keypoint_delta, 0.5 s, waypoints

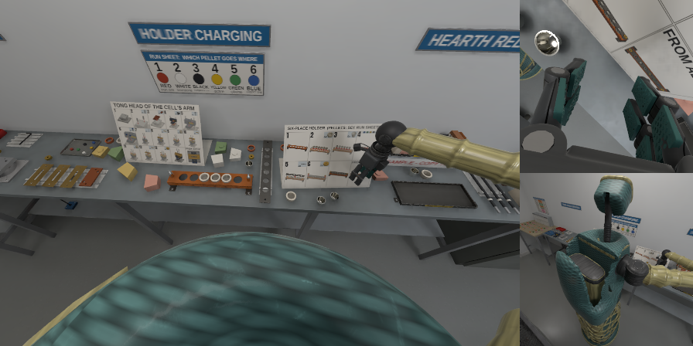R 428 663 464, 0 100 -2, 85 1 53, 57. Base. Camera 1639, 0 81 59, 100 0 0

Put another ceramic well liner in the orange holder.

R695511505491500520509499480 B500500500
